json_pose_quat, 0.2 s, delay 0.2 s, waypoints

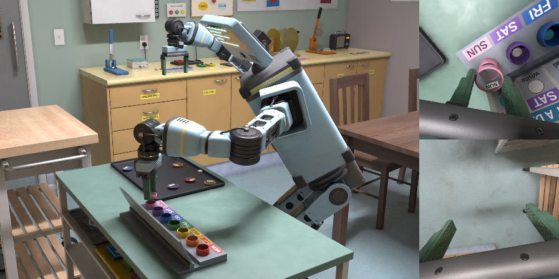R 524 -342 335, 1 0 -100, 76 65 1, 110. L 502 499 74, 0 0 -100, 17 98 0, 41. Base. Camera 223 1935 702, 6 -95 -29, -100 -6 0
{"right": {"position": [0.524, -0.342, 0.335], "rotation": [0.002, 0.421, 0.907, 0.003], "gripper": 0.110}, "left": {"position": [0.502, 0.499, 0.074], "rotation": [0.001, 0.088, 0.996, 0.002], "gripper": 0.041}, "base": [0.000, 0.000, 0.000]}

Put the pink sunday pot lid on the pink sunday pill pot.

{"right": {"rotation": [0.002, 0.417, 0.909, 0.002]}, "left": {"position": [0.502, 0.499, 0.053], "gripper": 0.036}}
